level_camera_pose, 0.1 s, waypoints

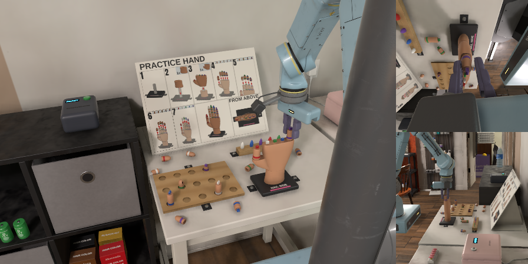R 222 440 737, 2 100 -1, 50 -2 -87, 20. Base. Camera 608, -2 51 86, 100 3 0
R555610434502600499550498413020 B500500500

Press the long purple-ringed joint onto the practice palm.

R555610434501600500550499413023 B500501500
